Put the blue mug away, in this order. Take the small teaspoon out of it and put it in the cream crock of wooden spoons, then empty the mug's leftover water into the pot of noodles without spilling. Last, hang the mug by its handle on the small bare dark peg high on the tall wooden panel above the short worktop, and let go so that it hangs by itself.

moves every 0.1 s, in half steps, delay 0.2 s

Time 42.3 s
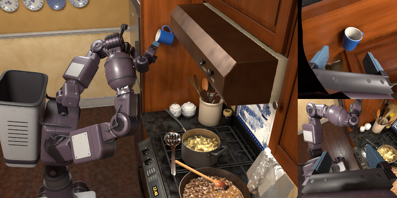C530 R466641603512561579599500486094e472681515 L502673705535482592536412469094e418677716

hold
hold
hold
hold
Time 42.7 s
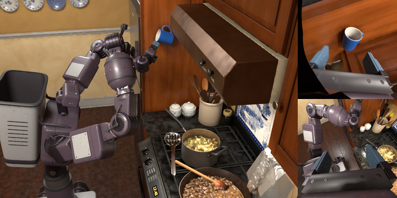C530 R466641603512561579599500486094e472680515 L502673705535482592536412469094e418677716

hold
hold
hold
hold
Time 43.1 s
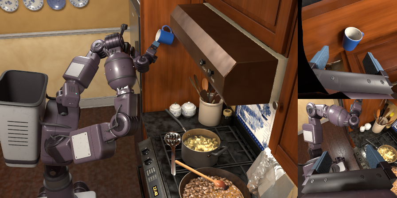C530 R466641603512561579599500486094e472680515 L502673705535482592536412469094e418677716

hold
hold
hold
hold
